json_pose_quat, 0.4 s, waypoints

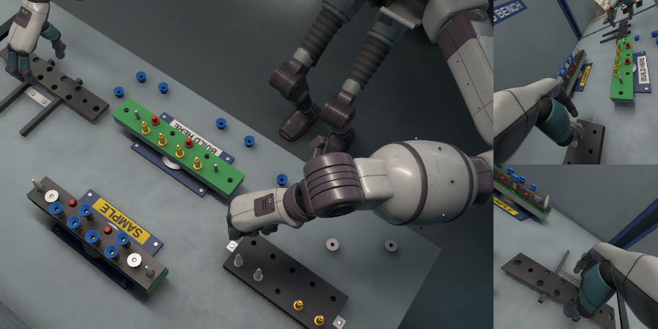R 790 -415 78, 0 0 -100, 100 5 0, 71, tips 22 12 154, 30 104 155, 6 104 155. L 814 248 132, 1 2 -100, -70 72 1, 12, tips 21 -35 153, 23 -81 155, 8 -54 93. Base. Camera 1088 429 1058, -36 -27 -89, -63 78 2
{"right": {"position": [0.790, -0.415, 0.078], "rotation": [0.000, -0.690, -0.723, 0.001], "gripper": 0.071, "thumb": [0.022, 0.012, 0.154], "index": [0.030, 0.104, 0.155], "middle": [0.006, 0.104, 0.155]}, "left": {"position": [0.814, 0.248, 0.132], "rotation": [0.008, -0.375, 0.927, 0.007], "gripper": 0.012, "thumb": [0.021, -0.035, 0.153], "index": [0.023, -0.081, 0.155], "middle": [0.008, -0.054, 0.093]}, "base": [0.000, 0.000, 0.000]}

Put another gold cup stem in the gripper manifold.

{"right": {"position": [0.790, -0.416, 0.078], "middle": [0.006, 0.103, 0.155]}, "left": {"position": [0.856, 0.398, 0.099], "rotation": [0.005, -0.375, 0.927, 0.007], "gripper": 0.011, "thumb": [0.022, -0.036, 0.153]}}
